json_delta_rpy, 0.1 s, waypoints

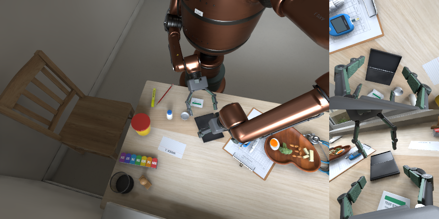R 318 350 32, 24 81 -53, 96 -28 0, 123. L 351 468 38, -4 -14 -99, 96 -28 0, 124. Camera 684 623 850, -21 -42 -88, -86 51 -4

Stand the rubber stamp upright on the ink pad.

{"right": {"position": {"x": 18.9, "y": -46.3, "z": 40.0}, "rotation": {"roll": 0.1, "pitch": -0.1, "yaw": -0.5}}, "left": {"position": {"x": 13.7, "y": 3.5, "z": 50.0}, "rotation": {"roll": 3.6, "pitch": -3.1, "yaw": -4.2}, "grip": 0.61}}
